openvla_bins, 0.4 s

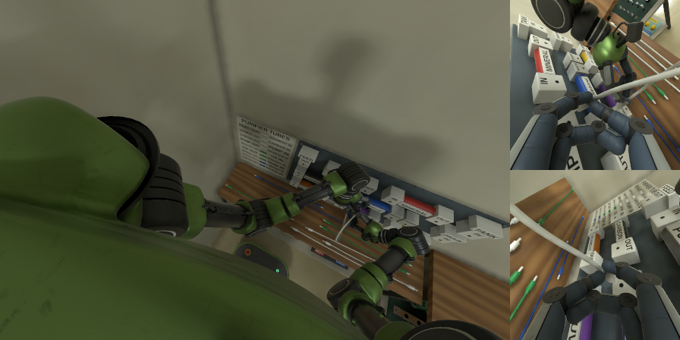R 442 210 806, -54 -47 70, 9 -86 -50, 0, tips 0 5 138, 12 18 146, -12 -20 98. L 429 141 702, 74 38 55, -66 54 52, 0, tips 0 1 139, 12 -12 145, -12 22 98. Base. Camera 1795, 0 -49 -87

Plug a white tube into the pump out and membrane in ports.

122 132 123 128 129 131 0 128 128 128 128 128 128 128 128 128 123 133 123 128 128 128 0 128 128 128 128 128 128 128 128 128 128 128 128
